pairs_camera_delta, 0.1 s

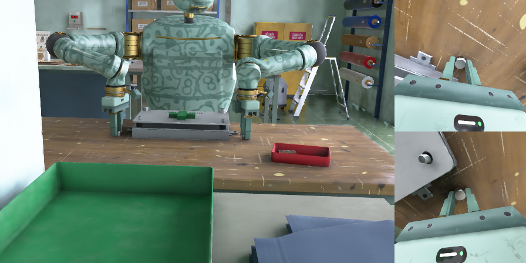R -272 -2 1505, -2 97 24, -29 23 -93, 26. L 160 9 1489, -2 97 24, 23 24 -94, 26. Base. Camera 377, 2 -97 -24

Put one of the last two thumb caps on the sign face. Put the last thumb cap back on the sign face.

R: position x=+0 y=-31 z=-7 rotation rx=+0.3 ry=-11.6 rz=-2.8 grip=-26 | L: position x=+1 y=-30 z=-7 rotation rx=-0.1 ry=-12.4 rz=-3.1 grip=-26 | base forward=+0 left=+0 turn_left=+0.0
